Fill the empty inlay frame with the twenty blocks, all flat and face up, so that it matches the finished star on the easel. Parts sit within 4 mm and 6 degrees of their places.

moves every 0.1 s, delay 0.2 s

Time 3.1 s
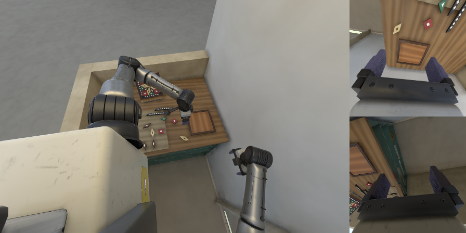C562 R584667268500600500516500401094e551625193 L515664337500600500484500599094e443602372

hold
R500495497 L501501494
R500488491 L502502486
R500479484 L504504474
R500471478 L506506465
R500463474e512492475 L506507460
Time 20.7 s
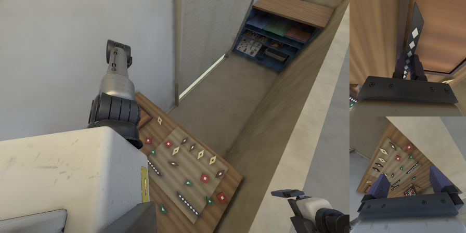C562 R582610227500600500516500401094e570576147 L406701341500600499569500573016e435586376

hold
hold
L500500500
hold
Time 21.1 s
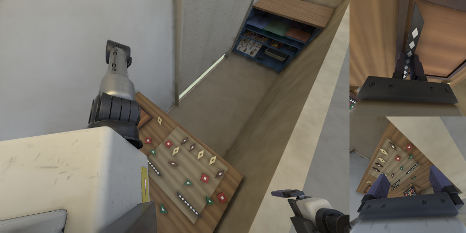C562 R582610227500600500516500401094e570576147 L405701342500600500569500573016e435586375

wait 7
L498504500
L496509500
L496510499501500499500
L497508500
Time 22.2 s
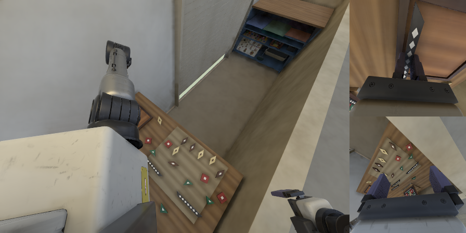C562 R582610227500600500516500401094e570576147 L404703342500600499569500573016e434588375

L498505500
L499504500
L500505500
L501507500
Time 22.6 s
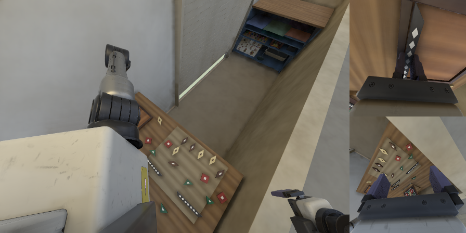C562 R582610227500600500516500401094e570576147 L403706342501600500569499573016e432590374

L501507500
L500505500
L498504499
L497506499
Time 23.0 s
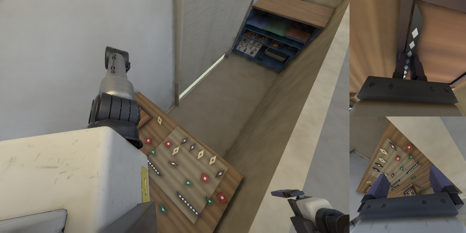C562 R582610227500600500516500401094e570576147 L403708342500600500569500572016e432592373

hold
R499500499
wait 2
L497503498
L496499498
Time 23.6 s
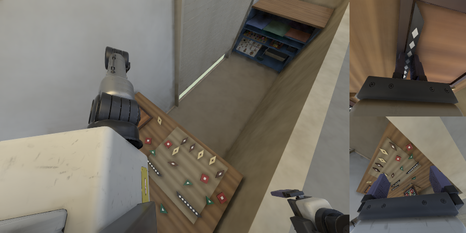C562 R582610227500600500516500401094e570576147 L403708342500600500569499572016e431592373

L495496497
L497494498
hold
L498498498499500501500
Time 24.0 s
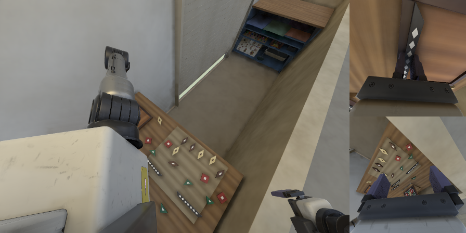C562 R582609227500600500516500401094e570576147 L402706342501600501569499572016e431591373

hold
hold
hold
hold
hold
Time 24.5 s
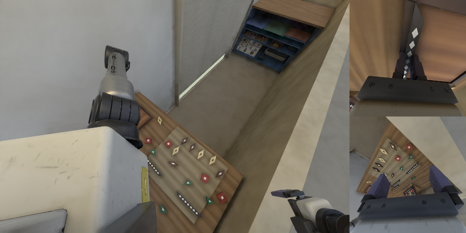C562 R582610227500600500516500401094e570576147 L402706341500600500569500572016e432591373

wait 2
L502498502
L504496503
L503498503
L501502501
L500505500
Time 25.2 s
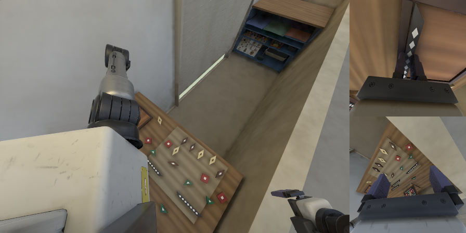C562 R582610227500600500516500401094e570576147 L403705342500600500569500572016e433590374

L500507500
L500507500
L500506500
L499504499
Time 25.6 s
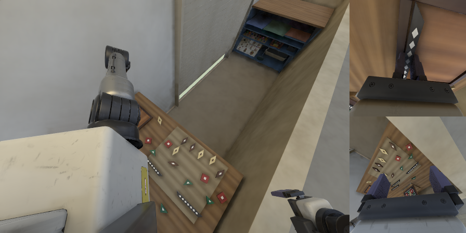C562 R582610227500600500516500401094e570576147 L403708342500600500569500572016e432592373

L498505498
hold
hold
hold
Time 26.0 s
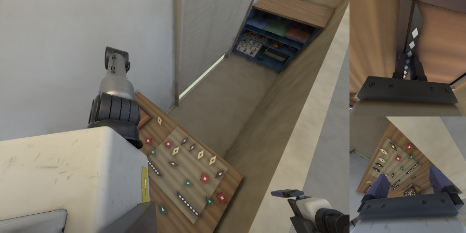C562 R582610227500600500516500401094e570576147 L403708342500600500569500572016e431592373

L498502497
L497499497
L497495496
L498493498
L498494499
hold
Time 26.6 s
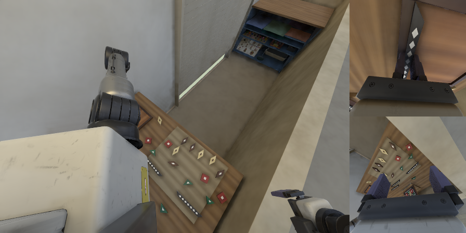C562 R582609227500600500516500401094e570576147 L403707341501600500569499572016e432591373

hold
L500500500
hold
hold
hold
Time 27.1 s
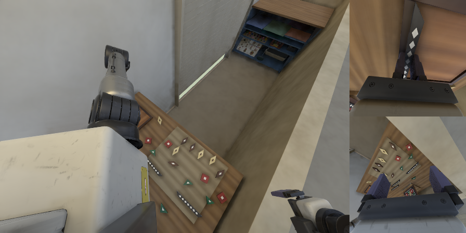C562 R582610227500600500516500401094e570576147 L402706341500600500569500572016e432591373

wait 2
L502499502
L503498503
L503499503
L501502501
L500505500
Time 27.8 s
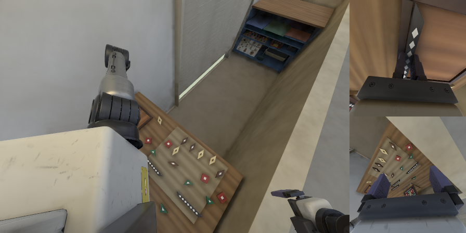C562 R582610227500600500516500401094e570576147 L403706342500600500569500572016e432590374

L500507500
L500507500
L500506500
L499504499
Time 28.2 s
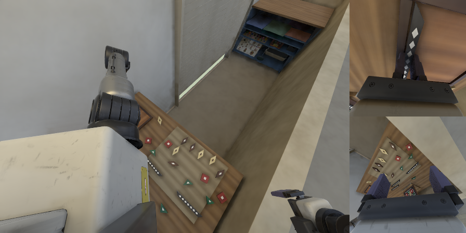C562 R582610227500600500516500401094e570576147 L403708342500600500569500572016e431592373

L498505498500500500500e502506499
Le500507498
L498506498
hold
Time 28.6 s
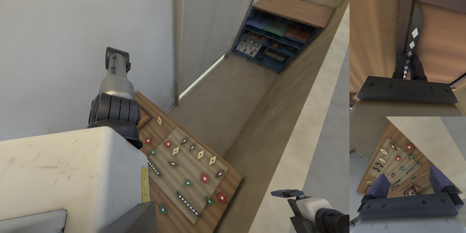C562 R582610227500600500516500401094e570576147 L403708342500600500569500572016e432593373

hold
L497502497
L497499497
L496496496
L498493498
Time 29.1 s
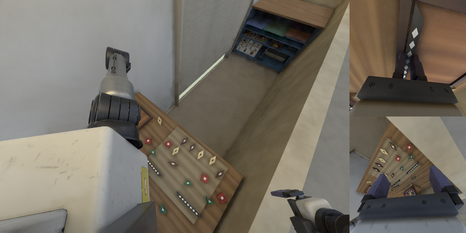C562 R582610227500600500516500401094e570576147 L402708341500600500569500572016e432593373

L498494498
hold
hold
hold
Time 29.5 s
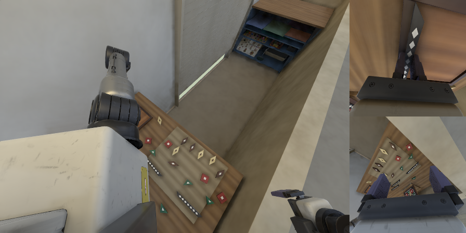C562 R582610227500600500516500401094e570576147 L402706341500600500569500572016e432591373

hold
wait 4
L502500502
L503500503
L503500503
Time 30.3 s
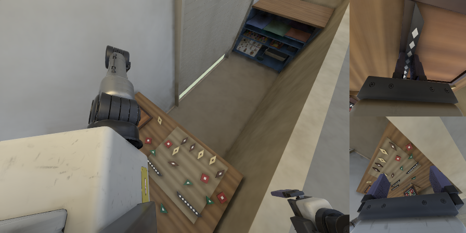C562 R582610227500600500516500401094e570576147 L402706341500600500569500572016e432591374

L501501501
L500503500
L500504499
L499504499
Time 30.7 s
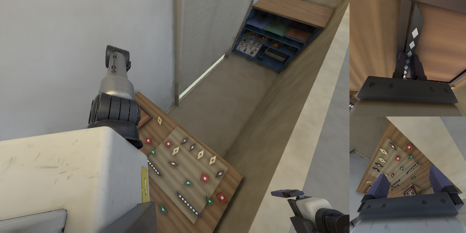C562 R582610227500600500516500401094e570576147 L403707342500600500569500572016e433591374

L498503498
hold
hold
hold
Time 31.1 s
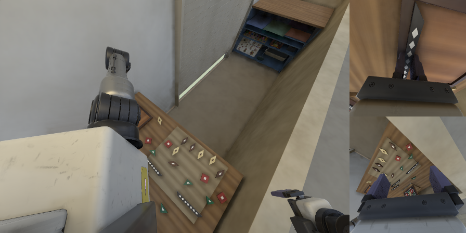C562 R582610227500600500516500401094e570576147 L402708341500600500569500572016e432592373

L500500500500500500515
L500500500500500500508
hold
hold
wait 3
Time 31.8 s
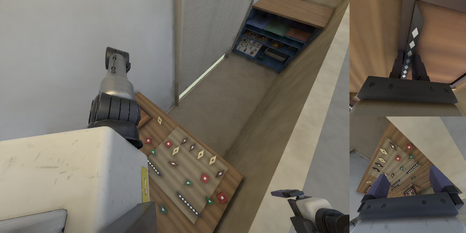C562 R582610227500600500516500401094e570576147 L402708341500600500569500572024e432592373

hold
L500494500
L501488499500500500506
L505486494
L511488488
L519490479
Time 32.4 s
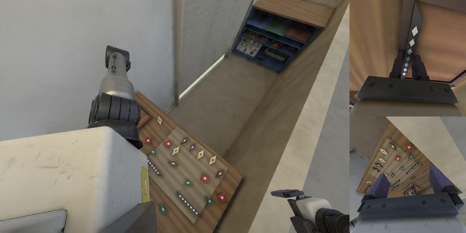C562 R582610227500600500516500401094e570576147 L403705341500600500569500572024e433590374

L526492472
L532495466
L536499462500499500500
L538500460
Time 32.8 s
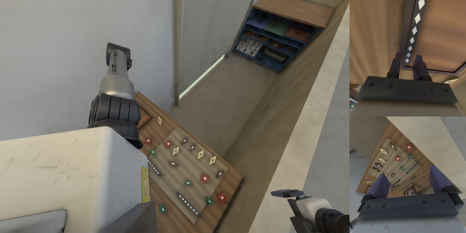C562 R582610227500600500516500401094e570576147 L414700329500600500569500572030e435590375

L538501460
L538500460
L537500460
L537500460e503534487
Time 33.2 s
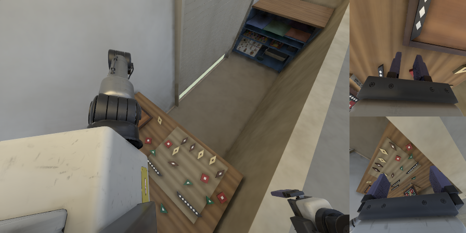C562 R582610227500600500516500401094e570576147 L430700312500600500568500573030e434599372

L538501460500499500500
L538501460
L537500460
L537500460
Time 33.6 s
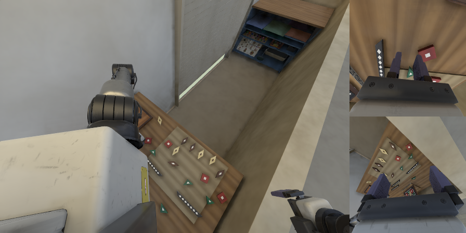C562 R582610227500600500516500401094e570576147 L446700294500600500568500574030e435615365

L537500460
L538500460
L538500461500499500500e520540467
L537500460e523538464
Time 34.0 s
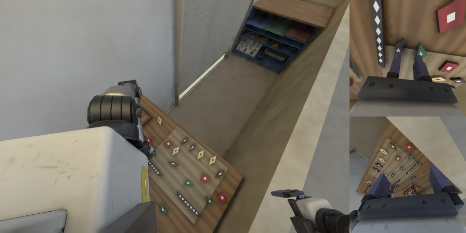C562 R582610227500600500516500401094e570576147 L462700277500600500568500574030e440633352

L537500460
L537500460
L538500460500499499500
L538500460
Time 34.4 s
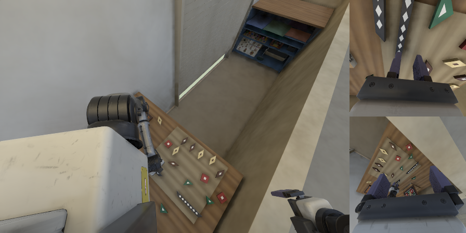C562 R582610227500600500516500401094e570576147 L476700262500600500567500574030e450648336

L537500460
L538500461
L538500461e533513458
L537499460e533510458
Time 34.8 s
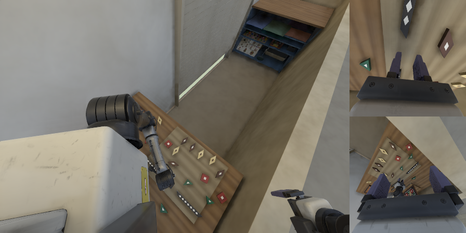C562 R582610227500600500516500401094e570576147 L495701242500600500567500575030e462658317

L536499461499499500500e531507458
L533501464e527503462
L529503469
L523505476500500500500
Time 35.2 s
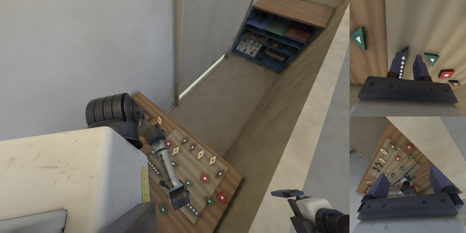C562 R582610227500600500516500401094e570576147 L510701226500600500566500575030e475661299

L517506482
L511505488
L507503493
hold
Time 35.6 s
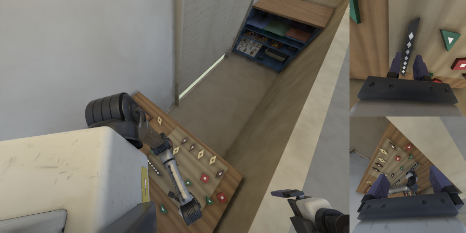C562 R582610227500600500516500401094e570576147 L518703218500600500566500575030e481661290

hold
L500500500
hold
hold
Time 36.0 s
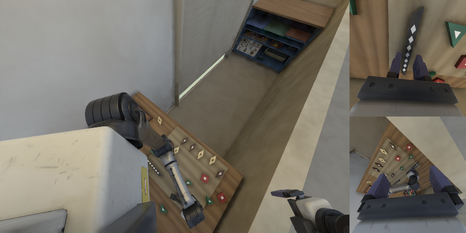C562 R582610227500600500516500401094e570576147 L519703216500600500566500575030e482660289

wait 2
L500507499
L500513499
L499513500
L499509500
L500506500
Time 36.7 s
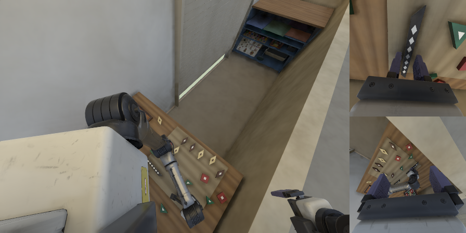C562 R582610227500600500516500401094e570576147 L519707216500600500566500575030e481661289

L500504500
L500502500
hold
L500500500500500500470
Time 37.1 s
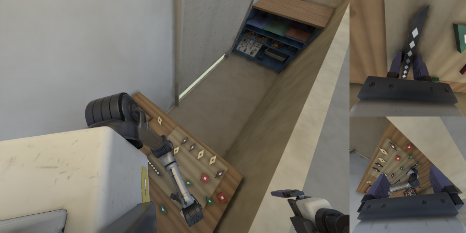C562 R582610227500600500516500401094e570576147 L519709216500600500566500575030e481661289

hold
hold
hold
hold
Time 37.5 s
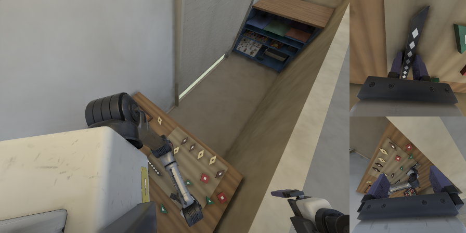C562 R582610227500600500516500401094e570576147 L519709216500600500566500575017e481661289

hold
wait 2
L500493500
L500486501
L496483506500502500500
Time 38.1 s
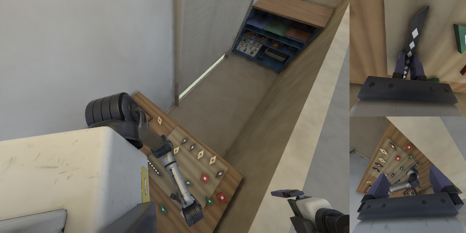C562 R582610227500600500516500401094e570576147 L519709216500600500566500575016e481661289

L491485513500505500500
L484487523500508500500
L479489531500511500500
L475494538501513500500
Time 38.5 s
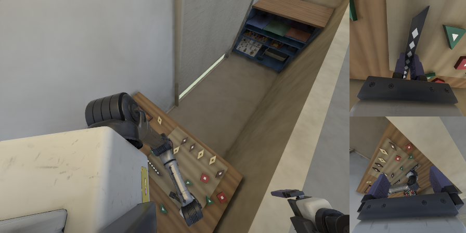C562 R582610227500600500516500401094e570576147 L516702220500600500570500572016e479661295

L472498541501515500500
L470500543500516500500
L471501543500516501500
L471501544500516501500e489482549
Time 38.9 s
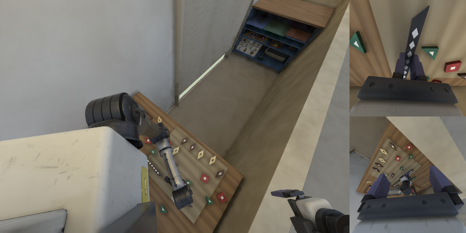C562 R582610227500600500516500401094e570576147 L503700239501600500585499553016e473658315

L470500543500516500500e488479549
L470500544500515500500e486476547
L470500543500515500500e485472545
L471500543500516500500
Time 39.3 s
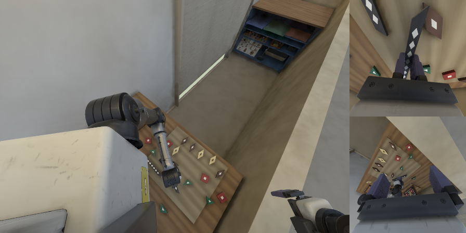C562 R582610227500600500516500401094e570576147 L492700256501600500594500534016e468649336

L471500543501516500500
L470501544501516500500
L470500543500516501500
L471500544500516501500
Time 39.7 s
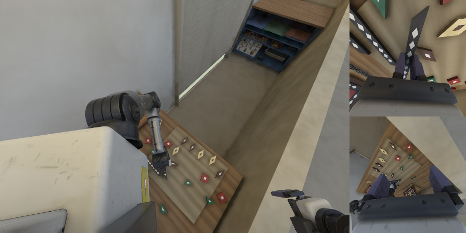C562 R582610227500600500516500401094e570576147 L480700274501600500599499511016e461634354

L471500543500516500500
L470500543500515500500
L470500543500515500500
L471500544500516500500
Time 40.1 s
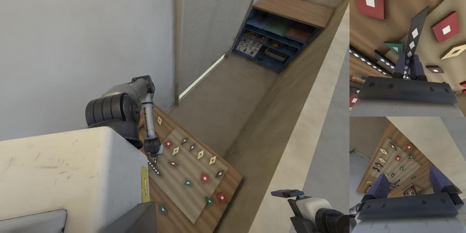C562 R582610227500600500516500401094e570576147 L467700293500600500599500487016e454617367

L471500543500516500500
L470500543500516500500
L470500543500516500500
L470500544500516500500
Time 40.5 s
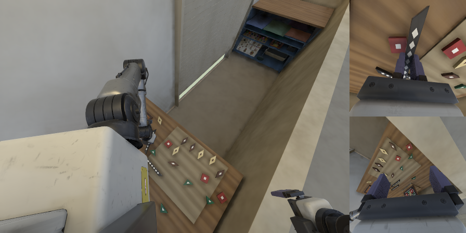C562 R582610227500600500516500401094e570576147 L452700314500600500592500461016e448599375

L471500543500515500500
L474502539501514500500
L477504534501512500500
L481506526500510500500
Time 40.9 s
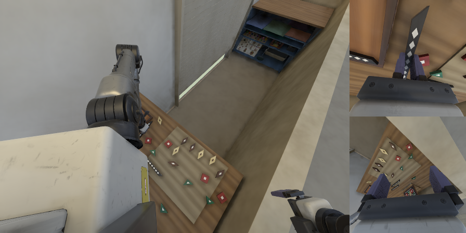C562 R582610227500600500516500401094e570576147 L441700331500600500582499443016e445586378

L486506520500507501500
L491505513500505501500
L495504508500503500500
hold
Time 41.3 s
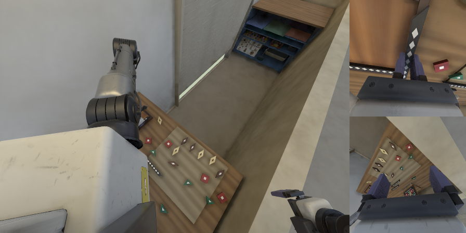C562 R582610227500600500516500401094e570576147 L434703342500600500573500432016e444584378

hold
hold
hold
hold
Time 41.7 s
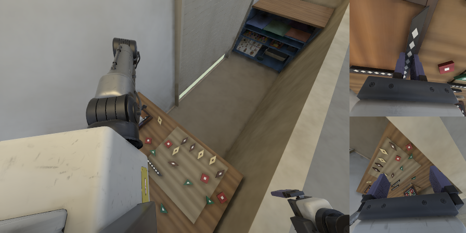C562 R582610227500600500516500401094e570576147 L433703342500600500573500431016e444584378

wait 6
L500503500
L500505500500501500500
L500506499
L500505499
L499504500
